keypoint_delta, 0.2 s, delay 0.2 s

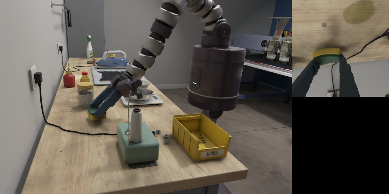R -188 370 856, -62 72 -31, 45 0 -89, 77. Camera 416, 1 32 95, 100 -4 0

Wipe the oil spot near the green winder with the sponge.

R572494460502499498498500505
